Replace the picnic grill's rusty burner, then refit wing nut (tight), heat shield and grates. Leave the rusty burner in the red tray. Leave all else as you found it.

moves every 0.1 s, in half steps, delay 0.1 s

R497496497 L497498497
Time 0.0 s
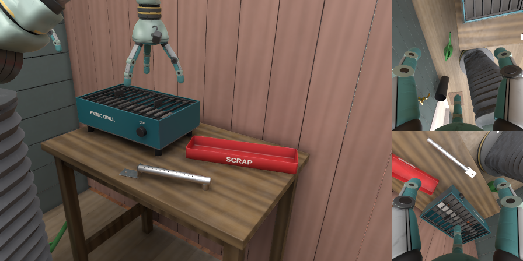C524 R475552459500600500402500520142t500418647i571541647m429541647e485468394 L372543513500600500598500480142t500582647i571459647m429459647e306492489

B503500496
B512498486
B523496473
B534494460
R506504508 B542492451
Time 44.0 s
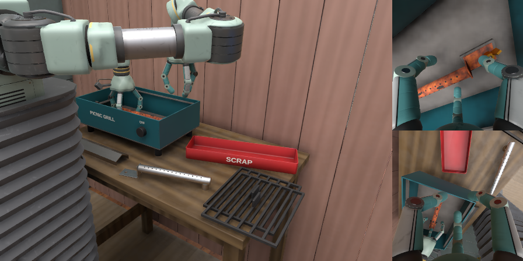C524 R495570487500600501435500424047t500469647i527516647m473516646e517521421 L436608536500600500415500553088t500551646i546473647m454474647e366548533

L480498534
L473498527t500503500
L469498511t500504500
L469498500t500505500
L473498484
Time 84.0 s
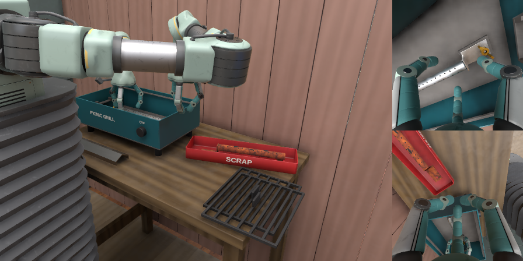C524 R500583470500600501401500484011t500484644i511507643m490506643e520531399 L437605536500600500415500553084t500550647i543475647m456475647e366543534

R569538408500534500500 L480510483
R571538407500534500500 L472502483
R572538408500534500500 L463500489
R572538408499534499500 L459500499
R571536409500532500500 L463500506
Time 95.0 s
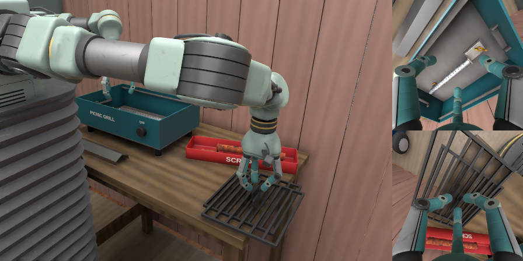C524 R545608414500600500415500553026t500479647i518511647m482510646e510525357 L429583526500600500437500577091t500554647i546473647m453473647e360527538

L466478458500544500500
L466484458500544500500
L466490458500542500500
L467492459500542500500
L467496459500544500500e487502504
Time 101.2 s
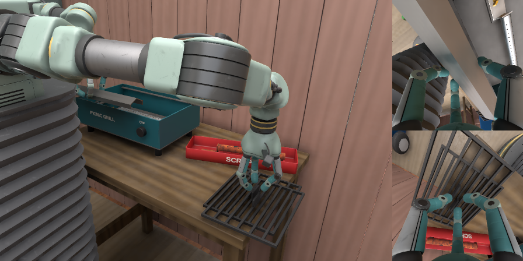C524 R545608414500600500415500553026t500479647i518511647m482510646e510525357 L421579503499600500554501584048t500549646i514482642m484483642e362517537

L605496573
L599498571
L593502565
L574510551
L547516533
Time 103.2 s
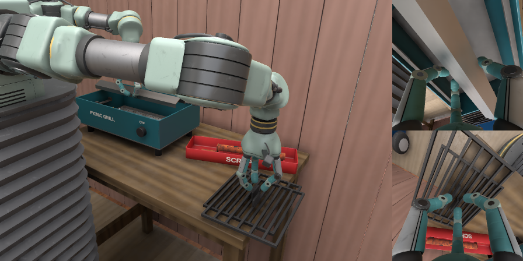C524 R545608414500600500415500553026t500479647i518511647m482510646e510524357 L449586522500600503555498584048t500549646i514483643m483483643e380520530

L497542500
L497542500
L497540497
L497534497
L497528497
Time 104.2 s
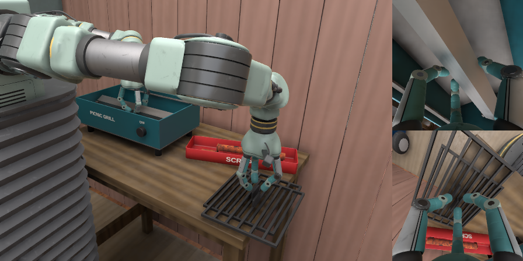C524 R545608414500600500415500553026t500479647i518511647m482510646e510524357 L450600522500600503555497584048t500550646i514483643m483483643e380529529

R497510500 L496498499t500465490i500523495m502522494
R497524500 Lt500488499i499507499m502505499
R497538500 L496498499500502500500t500501500i501500500m499500500
R499542499 Lt500502500i502499500m498499500
R499540499 L497490500t500502500i503499500m496499500
R499530499500502500500 L499478499t500503500i505498501m495498501
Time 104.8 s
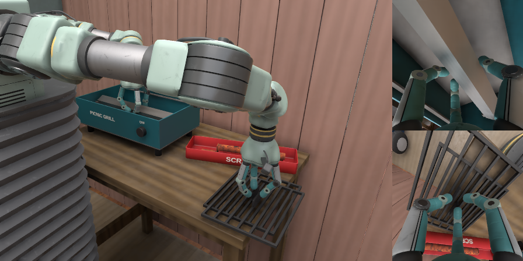C524 R545615415500600500415500553026t500479647i518511647m482510646e511527359 L449600522500600503556498583052t500553646i515481643m482482643e380529529

R497518500 L499460499t500511500i524490503m476490503
R497510500 L499448499t500511500i530490503m474491503
Rm495502503 L497452500t500505500i524494502m479494502
Rm493503503 L497464500t500497500
Rm492503504 L497480500t500494500i504501500
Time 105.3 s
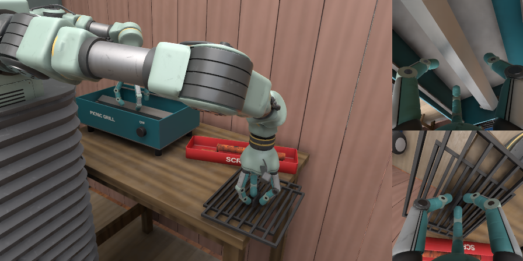C524 R545618414500600501415500553022t500479647i518511647m487508644e512528360 L449591522500600503556497583094t500563646i543473646m457473647e380523530

R496502501499498499500m491504504 L499490499t500493500
Rm490504504 Lt500493500m499500500
Rm489505505
R499502501m488506505
Rm487506505
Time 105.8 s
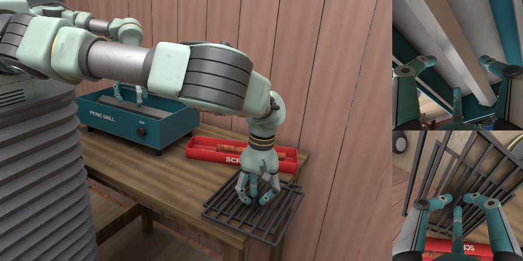C524 R545618414501600500415500553022t500479647i518511647m487508645e512527360 L449590522500600503556497583090t500553646i545474646m455473647e380522530

Rm486506505
Rm485506505
Rm484506505
Rm484507505
Rm483507505 L499498501
Rm483507505
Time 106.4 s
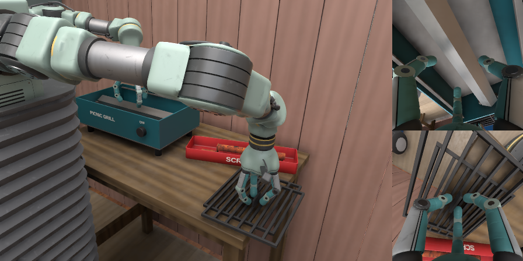C524 R545618414501600500415500553024t500479647i518511647m484510646e512527360 L449590522500600503556497583089t500553647i545474646m455474647e380522530

R496504504499500501500
hold
hold
hold
Rm489505503
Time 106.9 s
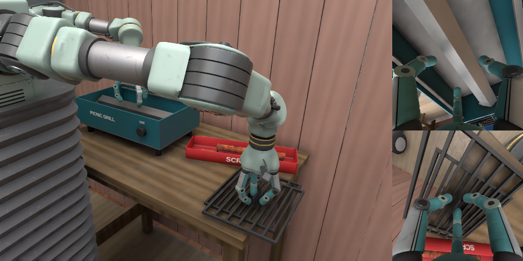C524 R545618414500600501415500553028t500479647i518511647m479511648e512528360 L449590522500600503556497583089t500553646i545474646m455474647e380522530

Rm490505503 L497498500
Rm491505502
Rm492504502
Rm493503502
Rm494503502
hold
Rm495502501
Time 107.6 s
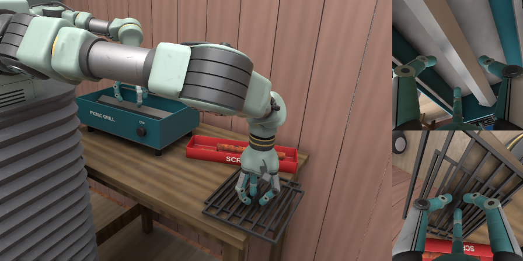C524 R545618414500600500415500553029t500479647i518511647m478513648e512528360 L449590522500600503556497583089t500553647i545474646m455474647e380522530

Rm496501501
Rm497501501
Rm497500501
R497498500500502500500m498500500
R497494500m498500500
R497484500m499500500
R499468501m500499500
R499446501m502499499
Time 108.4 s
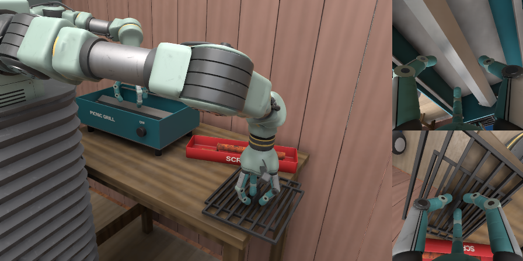C524 R545618415500600500415500553029t500479647i518511647m478512648e512527360 L449590522500600503556498583089t500553647i545474646m455474647e380522530

R499438504m503498499
R500450508m503499499
R501468513
R500486511
R499492507
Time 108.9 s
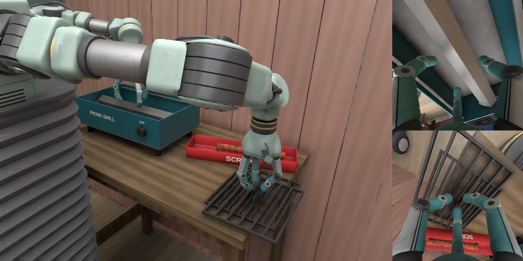C524 R546608416500600500416500554027t500479647i518511647m481511647e511526359 L449590522500600503556497583089t500553647i545474646m455474647e380522530

hold
hold
R497496500500498500500
hold
hold
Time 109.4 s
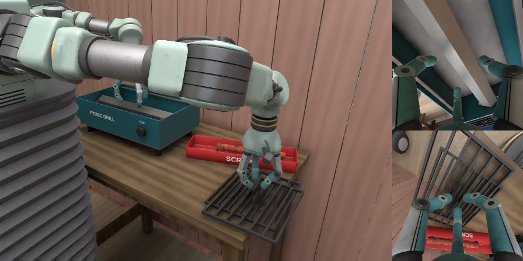C524 R546607417500600500415500553026t500479647i518511647m481511647e511526359 L449590522500600503556497583089t500553647i545474646m455474647e380522530

hold
R497510497
R497524497
R496540499
R497544500
R497542500
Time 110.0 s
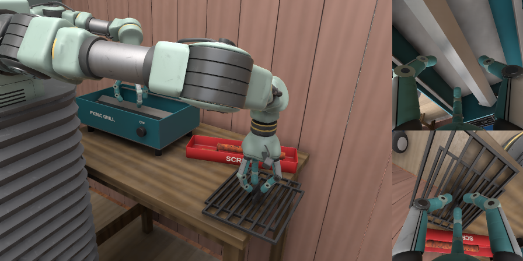C524 R546613417500600500415500553026t500479647i518511647m481511647e512528361 L449590522500600503556497583089t500553647i545474646m455474647e380522530

R499534499
R497520500
R497508500
hold
Rm495501502
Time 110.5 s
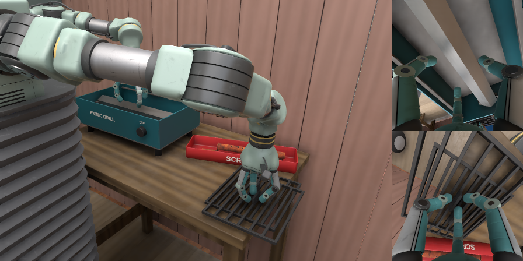C524 R546618417500600500415499553024t500479647i518511647m486510645e512529362 L449590522500600503556497583089t500553647i545474646m455474647e380522530

R499500501499498499500m494501502
Rm493501503
hold
Rt500504500i496498500m498499502 Lt500496500i496503500m504502500
Rt500505500m501498502 Lt500488500i489506500m510506500
Rt500505500i495497500m501498501 Lt500488500i489506500m510506500
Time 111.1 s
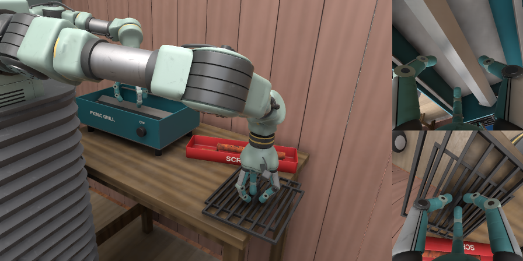C524 R546618417500600500415500552021t500481647i517510647m486509646e513529362 L449590522500600503556497583085t500551647i544475646m456474647e380522530

R499500499t500505500i495497500m502498501 Lt500493500i494503500m506504500
Rt500505500i495497500m503497501 Lt500491499i489507498m512507498
Rt500501500i495497500 Lt500497500i498502500m503502500
Ri495497499m504497500 Lt500491498i490506498m510506498
Rt500499499i495497499m505497499 Lt500501501i502499501m498499501
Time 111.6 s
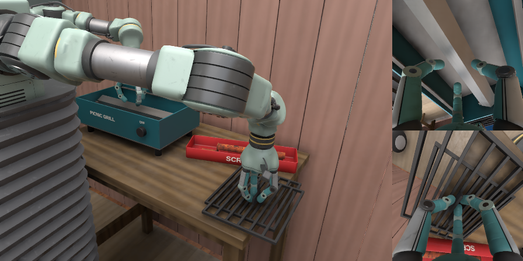C524 R546619417500600500415500552009t500486647i510506647m490506647e513529362 L449590522500600503556497583057t500537646i531482646m469482646e380522530

Ri495497499m500499499
Ri495497500
Rt500507497i493495495m508495495 Lt500501500
Rt500519490i479487483m523486484
Rt500529481i468481467m534480468
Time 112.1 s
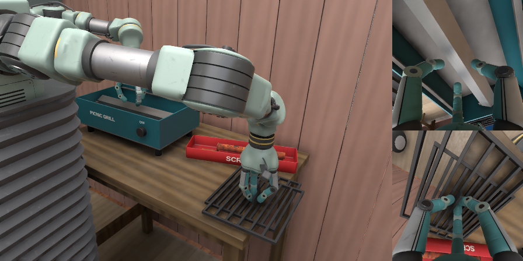C524 R546619417500600500415500552004t500486646i506504647m493504646e513529362 L449590522500600503556497583059t500538647i533481646m467481647e380522530

Rt500531478i466479463m535479464
R497492500t500530479 L496496499
R497482500 L494486500
R496466501 L489474503
R490438507i467480464 L469458514
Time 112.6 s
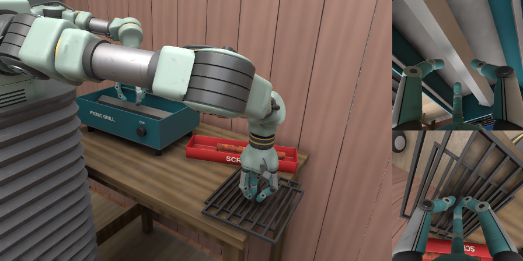C524 R546618417500600500415500552000t500488645i505503645m495503645e512529362 L449588522500600503556497583059t500538647i533481646m467481647e379521530

R480414517 L442452527
R458402540 L415454542
R439406561 L397462550497500500500
R424420576 L390470557
R419432581 L388474558
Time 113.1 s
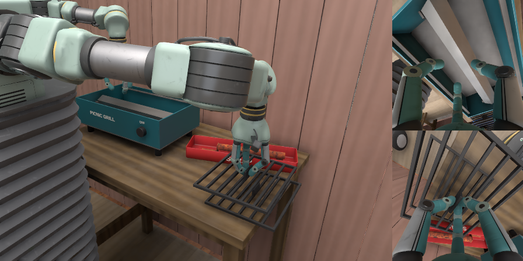C524 R536600427500600500415500552000t500488645i505503645m495503645e513526362 L432580531500600502556498583059t500538647i533481646m467481647e361515537

R418438582e523514554 L387476557
R418438582e523514565 L387476557497500500500
R418436582e523514574 L385478555
R418436582e523512582 L387476557
R417438583e521508592 L387476557
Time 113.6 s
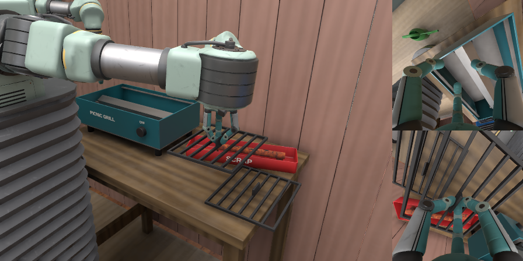C524 R519588446500600500415500552000t500488645i505503645m495503645e517530375 L407575545501600501556499583059t500538647i533481646m467481647e336511541

R417440583e518504603 L388476555
R415446585e516504606 L395478551499500501500
R414452586e510502615 L407480545
R412464588e503504622 L429484534
R411472589e496502626 L452488523
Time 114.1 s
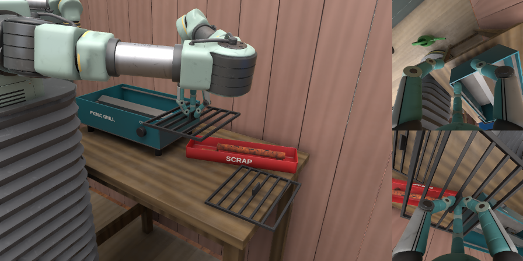C524 R500578465500600500415500552000t500488645i505503645m495503645e520530399 L385571556500600500556500583059t500538647i533481646m467481647e316508539

R410482591e487506629 L475494511500500500500
R410490591500502500500e479510629
R408490592e470508629
R408492592e463506624
R410492591e455506622
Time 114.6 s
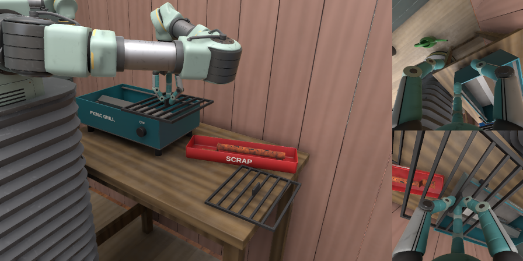C524 R480577486500600500415500553000t500488645i505503645m495503645e515532427 L382570558500600500556500583059t500538647i533481646m467481647e314508538

R410492591e448504617
R410492591e441502613
R410494591e432498613
R410492591e427494608
R411492589e422496598
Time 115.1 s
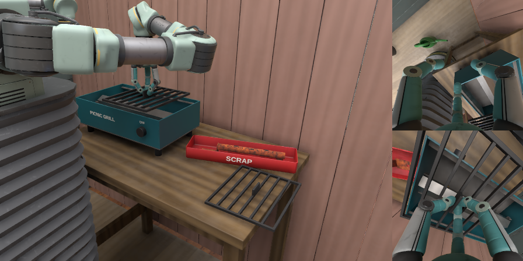C524 R460577508500600499415501553000t500488645i505503645m495503645e501533453 L382571558500600500556500583059t500538647i533481646m467481647e314508538

R411490589e415492593 Le506504503
R411490589e410490588
R411494589e402494583
R414494589e398492576
R418502582e398490568
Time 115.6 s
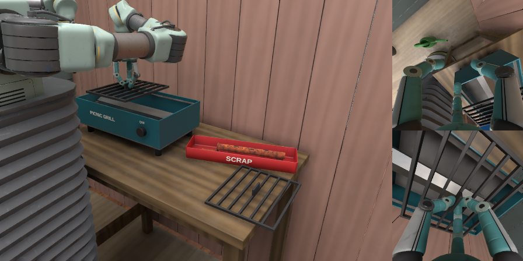C524 R439577529500600499415501553000t500488645i505503645m495503645e480531473 L382570558500600500556500583059t500538647i533481646m467481647e314509538

R429510571e407494554
R452516545e435498534
R477516523503502500500e466500517
R493512504e486500508
hold
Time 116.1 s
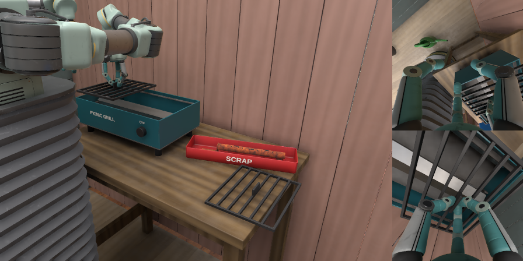C524 R429582539500600500416501554000t500488645i505503645m495503645e467531480 L382570558500600500556500583059t500538647i533481646m467481647e314509538

hold
R500492497500498500500
hold
hold
R501492496
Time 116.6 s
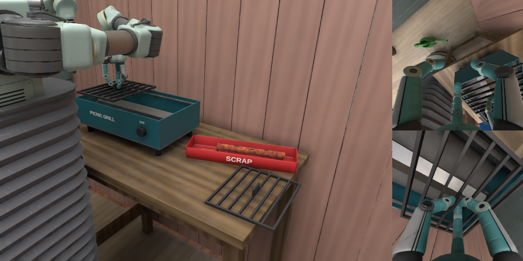C524 R429582540500600500415500553000t500488645i505503645m495503645e467531481 L382570558500600500556500583059t500538647i533481646m467481647e314509538

hold
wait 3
R503490494 L501494493
hold
hold
R500492494
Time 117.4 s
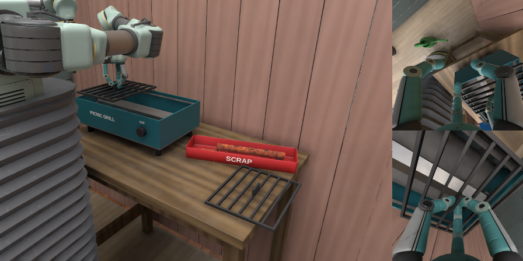C524 R429582539500600500415500553000t500488645i505503645m495503645e468531480 L382570557500600500556500583059t500538647i533481646m467481647e314509538

R500492494
hold
R501492496
R503496494
R507500493503500500500
R507508493
R506514494
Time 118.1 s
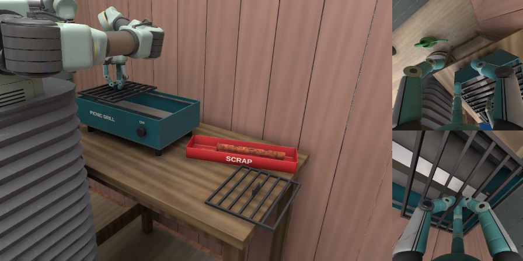C524 R430583539500600501415500553000t500488645i505503645m495503645e469532480 L382570557500600500556500583059t500538647i533481646m467481647e314509538

R501516496
R501516496
R500512497
R500510497
R500504497
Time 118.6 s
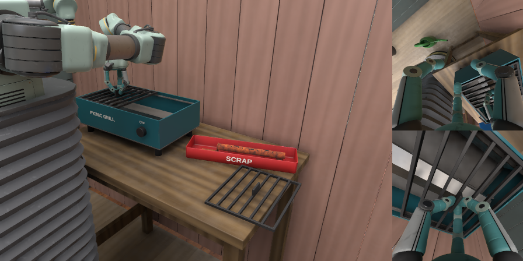C524 R430588539500600501415500553000t500488645i505503645m495503645e469535479 L382570557500600500556500583059t500538647i533481646m467481647e314509538

hold
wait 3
R501498496t500517490i479487483m521487483
Rt500502499i498499499m502499499
R501498496500502500500t500499500i501501500m499501500
R501496496t500498500i502501500m498501500
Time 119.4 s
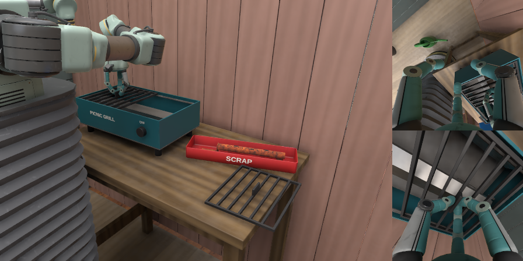C524 R430589539500600501415500553004t500486646i506505646m494505646e469536479 L382570557500600500556500583059t500538647i533481646m467481647e314509538

R501486496t500497499i503501499m498501499
R503472494t500493500i508504500m492504500
R513452484t500491500i510505500m489505500
R527442470t500495501i509504501m490504501
R552454445t500500501
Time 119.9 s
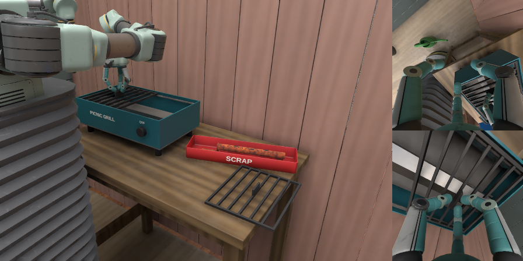C524 R432582537500600501416500554024t500477646i516510646m484509645e472532478 L382570557500600500556500583059t500538647i533481646m467481647e314509538

R575474425
R589492411m499501501
R592496408
R590498407
R590498407
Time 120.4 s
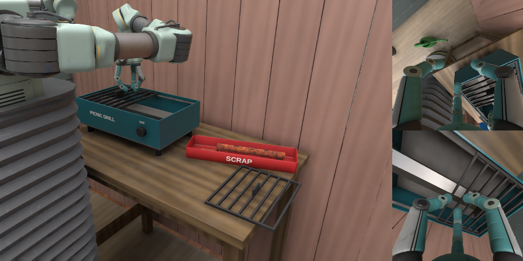C524 R451579519500600502416499554026t500479647i518510646m481511647e493531462 L382570557500600500556500583059t500538647i533481646m467481647e314509538

R590500407
R592500408
R592500408
R592498408
R590498409
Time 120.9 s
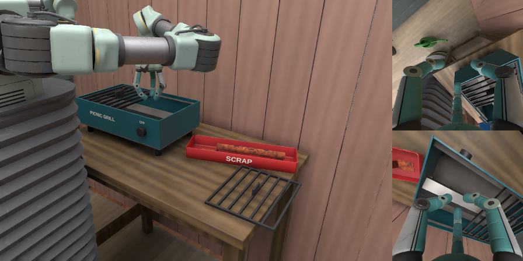C524 R472580498500600501416499554026t500479647i518510646m481511647e510531439 L382570557500600500556500583059t500538647i533481646m467481647e314509538

R590500409
R589506408
R589510408
R589518411
R588526412
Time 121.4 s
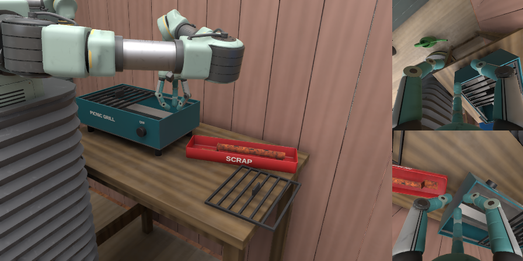C524 R493582478500600501416499554026t500479647i518510646m481511647e519531412 L382570557500600500556500583059t500538647i533481646m467481647e314509538

R586534414
R585540415
R585542415
R583542414
R583542414499500499500
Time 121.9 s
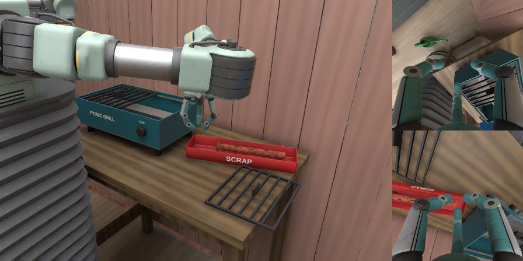C524 R512591459500600501416499554026t500479647i518510646m481511647e519532388 L382570557500600500556500583059t500538647i533481646m467481647e314509538

R582542415
R583544417 L499498499
R583542417
R583542417
R583542417
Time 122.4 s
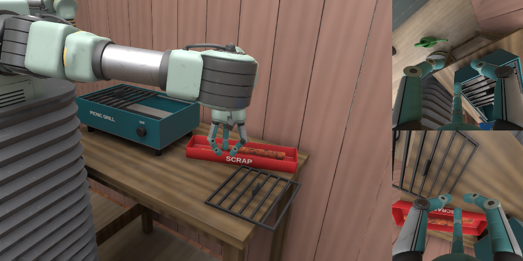C524 R532601440500600500416500554026t500479647i518510646m481511647e516531371 L382570557500600500556500583059t500538647i533481646m467481647e314509539

R576540421
R568534429
R549524448
R531514466
R516506482
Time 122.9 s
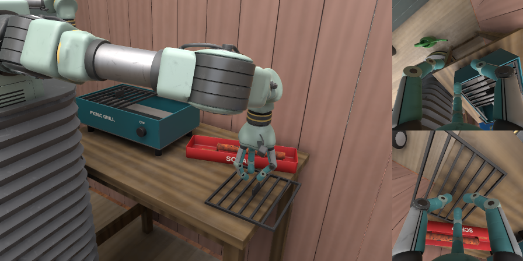C524 R546609426500600500416500553026t500479647i518510646m481511647e514530365 L382570557500600500556500583059t500538647i533481646m467481647e314509539

hold
R500498497
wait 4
R496496501
R494496503
hold
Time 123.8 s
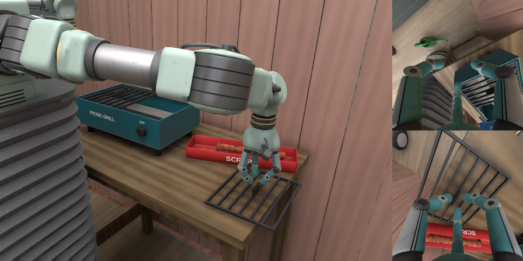C524 R547610425500600500416500554026t500479647i518510646m481511647e514530365 L382570557500600500556500583059t500538647i533481646m467481647e314509539

hold
hold
R499502507
R500510514
R501522521499498501500
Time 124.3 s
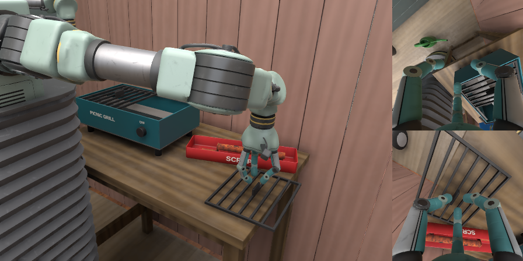C524 R547610426500600500416500554026t500479647i518510646m481511647e514530367 L382570557500600500556500583059t500538647i533481646m467481647e314509539

R501532524
R500538520
R499538510
R499532501
R497524500
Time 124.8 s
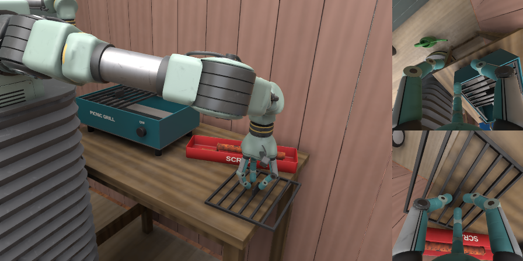C524 R547619430499600500415500553026t500479647i518510646m481511647e516535372 L383570557500600500556500583059t500538647i533481646m467481647e314509539

R497512500
hold
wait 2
Rt500504500i497498500m504498500
Rt500505500i496498500m504497500
Rt500505500i496498500m505497500
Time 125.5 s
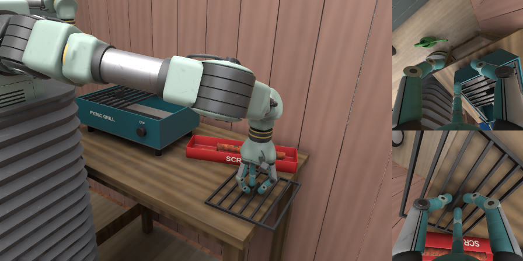C524 R547621430499600500415500553023t500481647i517510647m483510647e516535372 L382570557500600500556500583059t500538647i533481646m467481647e314509539

Rt500505500i496498500m505497500
Rt500500499i496498500m505497500
Ri496497500m505497500
Ri495497500m505497500
Ri495497500m505497500
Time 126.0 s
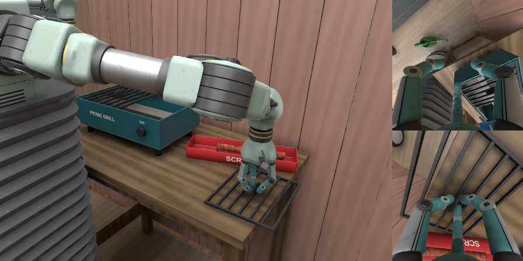C524 R547621430500600500415500553011t500483646i511506647m490505647e516535372 L382570557500600500556500583059t500538647i533481646m467481647e314509539

Ri495497500m505497500
Rt500499501i495497500m505497500
Rt500506498i492496495m509495495
Rt500519491i477487482m523487481
Rt500529482i466481466m534481465
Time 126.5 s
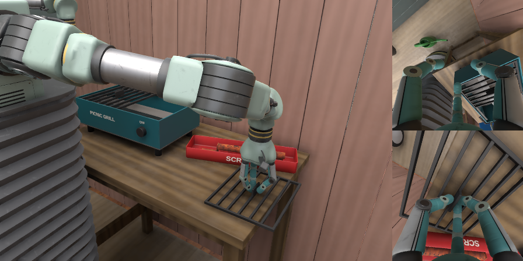C524 R547621430499600500415500553004t500484646i506503647m494502647e516535372 L382570557500600500556500583059t500538647i533481646m467481647e314509539

Rt500530479i464481462m536480461
Rt500530480i464481463
R497482500
R497464500
R497430500
